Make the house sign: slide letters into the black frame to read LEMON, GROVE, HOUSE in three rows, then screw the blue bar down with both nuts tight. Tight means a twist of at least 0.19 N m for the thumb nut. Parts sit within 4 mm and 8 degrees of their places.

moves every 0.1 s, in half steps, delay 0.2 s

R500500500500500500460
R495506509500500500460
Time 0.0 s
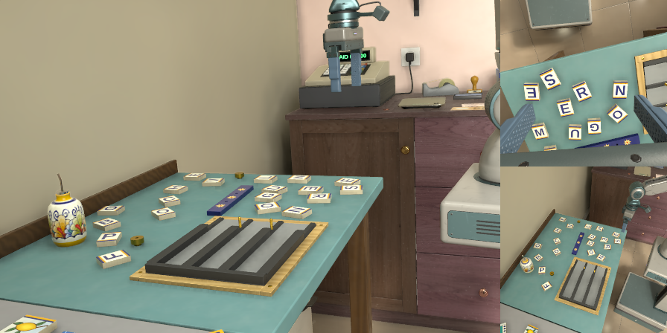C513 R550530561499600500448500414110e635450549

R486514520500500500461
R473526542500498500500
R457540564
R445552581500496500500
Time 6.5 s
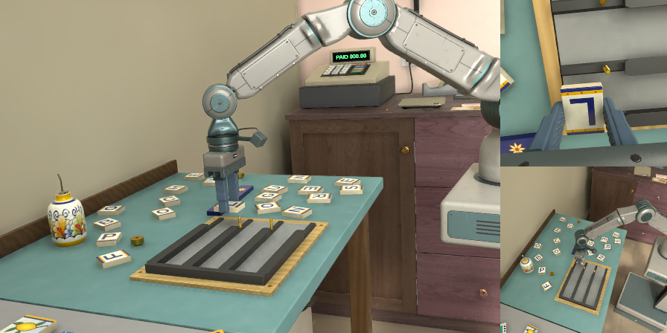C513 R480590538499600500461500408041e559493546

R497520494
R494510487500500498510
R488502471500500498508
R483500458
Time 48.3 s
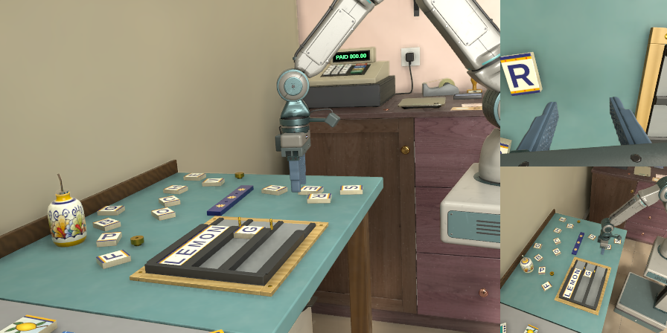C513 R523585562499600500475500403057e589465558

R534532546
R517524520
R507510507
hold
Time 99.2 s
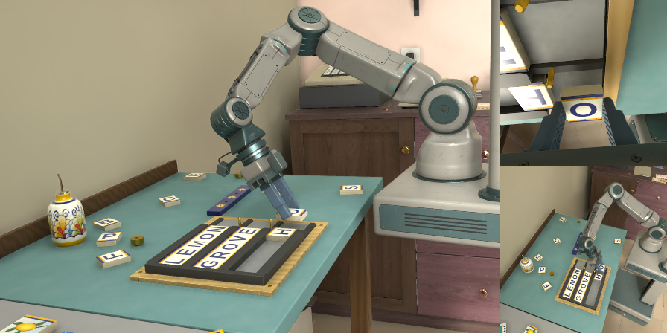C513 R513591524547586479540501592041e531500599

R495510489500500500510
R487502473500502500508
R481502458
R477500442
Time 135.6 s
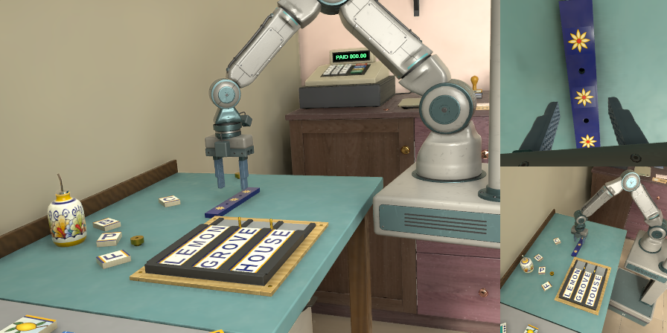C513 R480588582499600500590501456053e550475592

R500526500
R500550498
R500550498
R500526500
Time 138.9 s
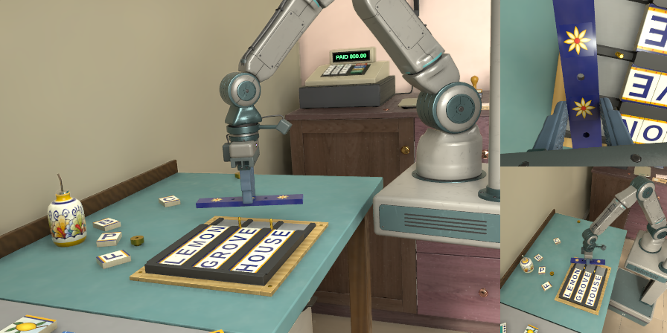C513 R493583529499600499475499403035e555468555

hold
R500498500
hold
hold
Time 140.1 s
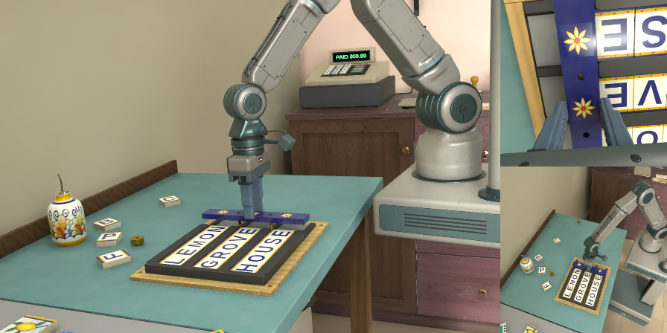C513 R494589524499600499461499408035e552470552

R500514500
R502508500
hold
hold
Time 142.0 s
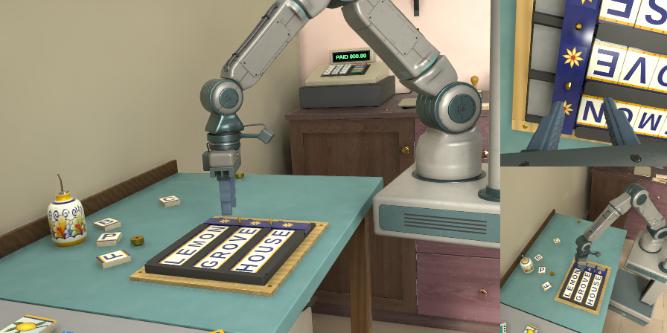C513 R475584523496600499502499400043e544476555

R378500495497420508500
R379500497497420508500
R381506496497422506500
R387514496495428507500
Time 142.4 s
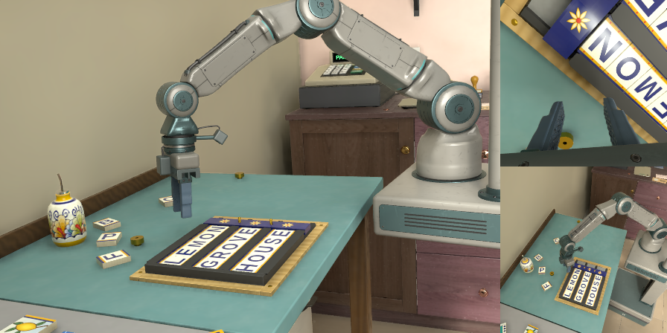C513 R451584522493600495554499416043e530493559

R415524496497446504500
R445530499498464504500
R475520497498482502500
hold
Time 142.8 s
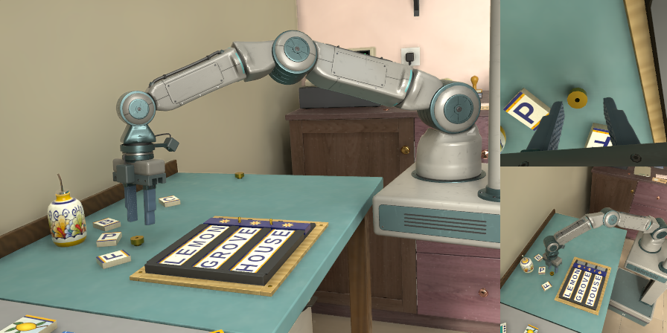C513 R433589522493599490582500442043e519515557

hold
hold
hold
R500518500
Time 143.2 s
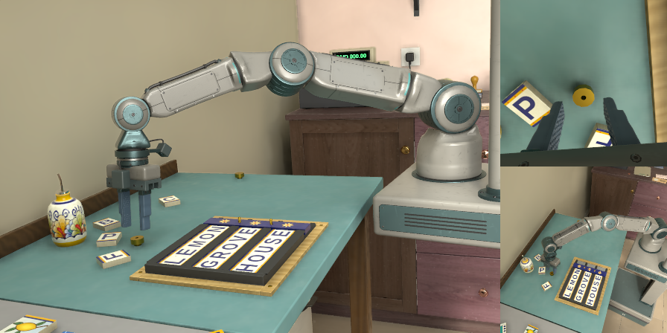C513 R432589522493599489583500445043e518517557

R500534498
R500544498
R500536498
R502522500
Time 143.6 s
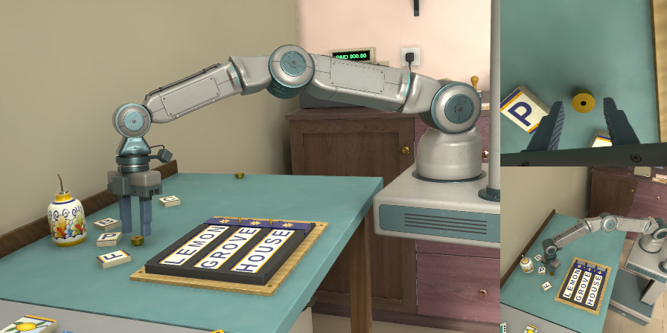C513 R432595521493599489583500445043e518519557

hold
hold
R500498502500500500460
R500500502500500500460
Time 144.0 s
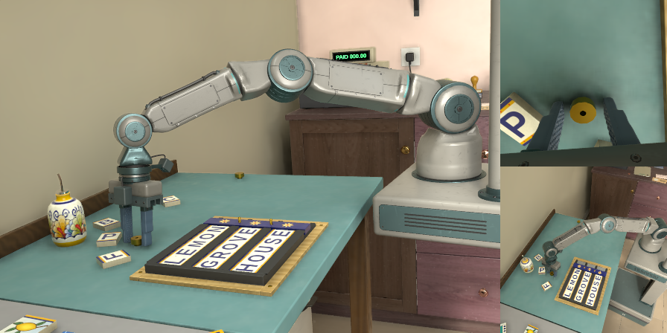C513 R432598521493599489583500445043e517520557

R500500500500500500474
hold
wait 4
R500478500
R504456502500496500500
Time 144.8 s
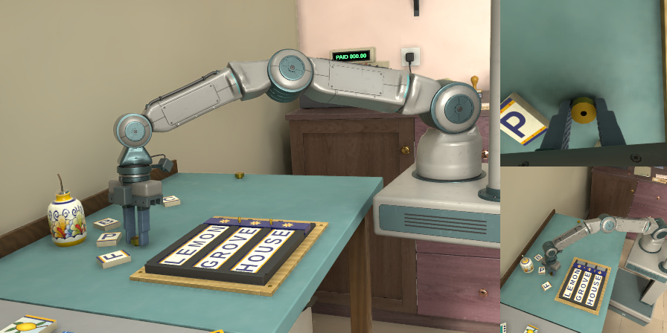C513 R432598521493599489583500445026e517520557

R518434502500478502500
R539432505500454500500
R560446509500430500500
R572472509500414500500
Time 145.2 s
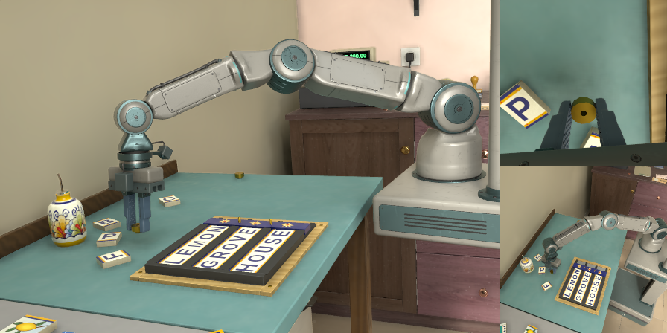C513 R436587522494599489591501458026e520511559

R578490509500408500500
R578496509500406498500
R578498509500406498500
R576500509500406500500
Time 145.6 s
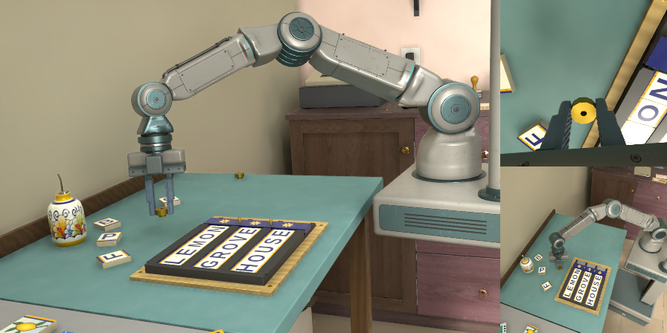C513 R450583523501599487598501518026e525499569

R577500507500406500500e519474542
R578500509500406500500
R578500509500406498500
R576500509500408498500
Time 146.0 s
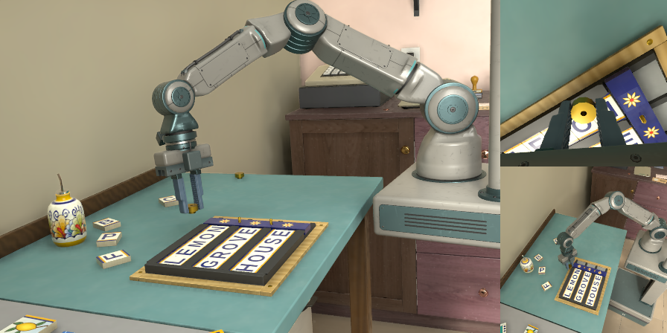C513 R466583525508599491567502574026e529494577

R575502507502410500500
R569506508500414500500
R557514505500432500500
R539520505500454498500
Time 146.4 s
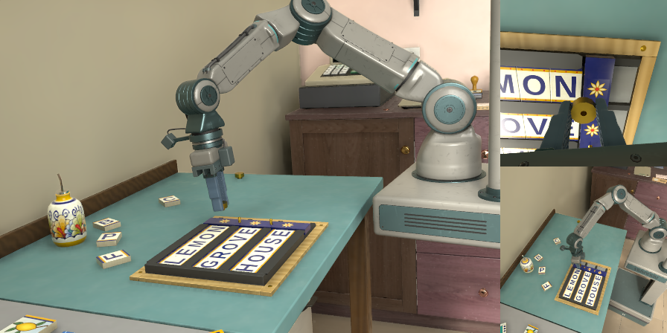C513 R480584527511599498511501599026e533489583

R520516502500476498500
hold
hold
hold
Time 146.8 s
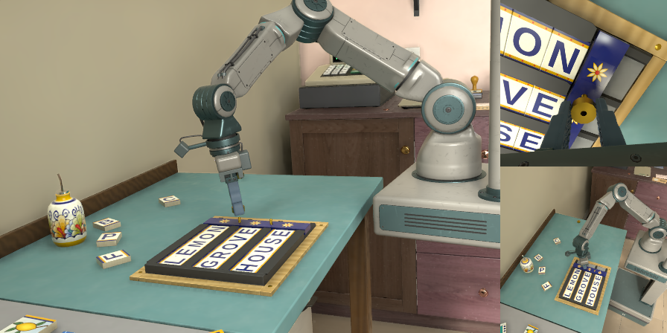C513 R486587527512599500489501599026e534489585

R500504502
R500508502502500502500
R500510502
R500508500
R500508500
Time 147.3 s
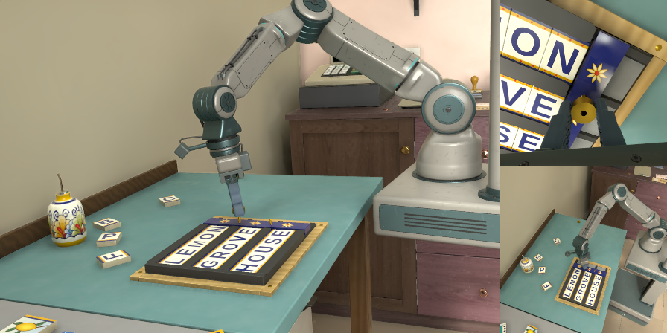C513 R486588527511599501489500599026e533489584

R500508500
R502510500
R502508500
hold
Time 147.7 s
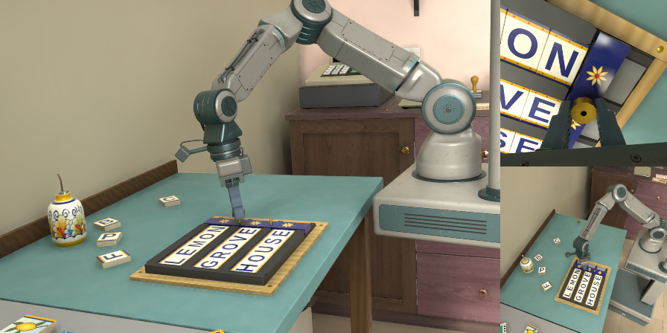C513 R486590527511599501489500599026e533490584

R500500500
hold
hold
R500500500500500500512
hold
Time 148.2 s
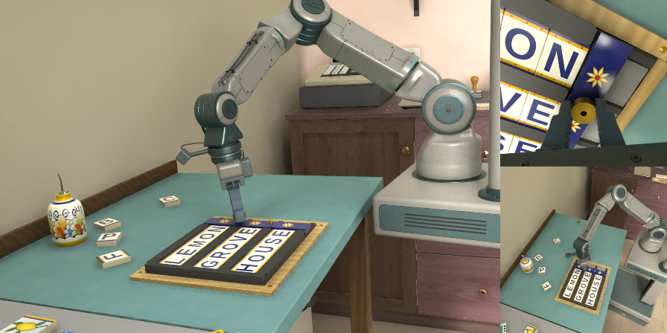C513 R486591527511599501489500599025e533490584

hold
hold
R500500500499500506500
R498502500496500519500
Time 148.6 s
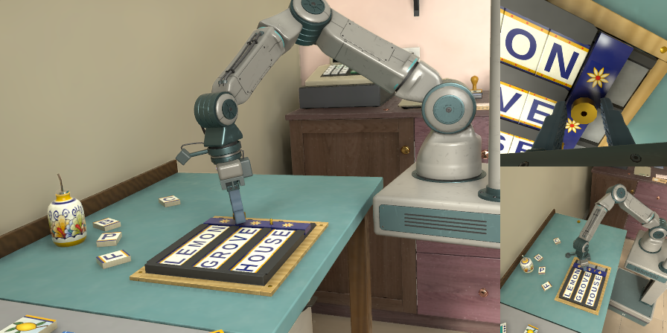C513 R486591527511599501489500599037e533491584

R500500500497500523463
R500498502498500514500
hold
hold
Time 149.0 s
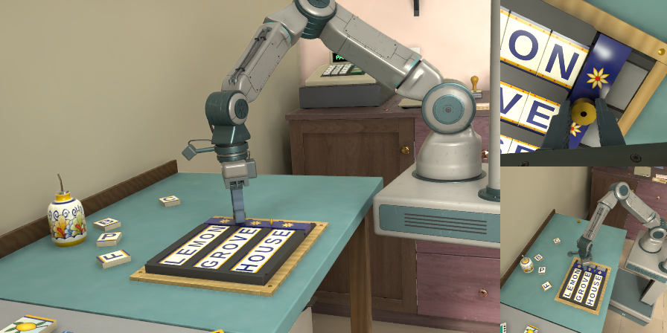C513 R486591527500600499489501599025e536486584

R500500500500524502500
R500500500500568502500
R500500500500604502500
R500500500500616500500
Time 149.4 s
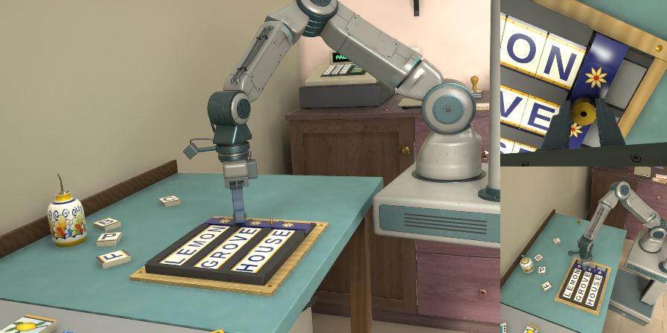C513 R486591527500600499508501600025e537485583

R500500500500618500500
R500500500500618502500
R500500500500618502500
R500500498500618500500
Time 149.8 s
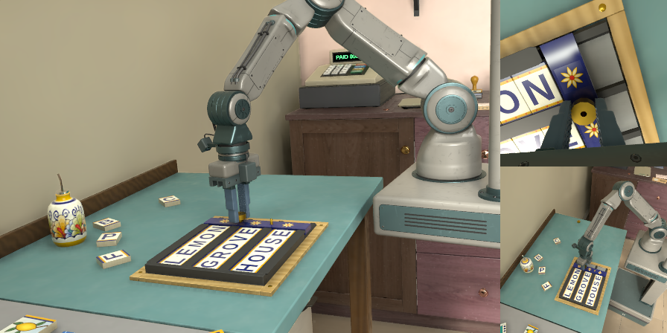C513 R486591527500600499578501563025e540480575

R500500498500620500500
R500500498500620500500
R500500498500618500500
R498500498500618500500
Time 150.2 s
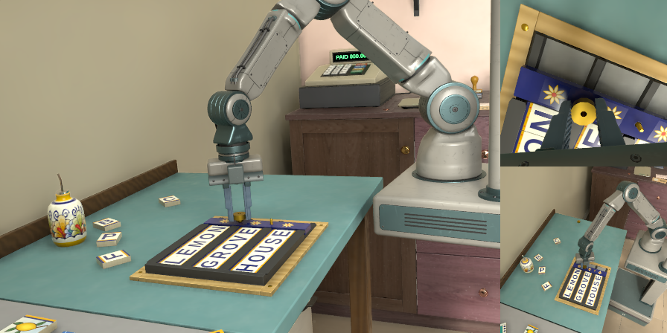C513 R486591528500600499599500485025e543477567

R498500500500618500500
R498500500500618500500
R500500500500618500500
R500500500500618500500
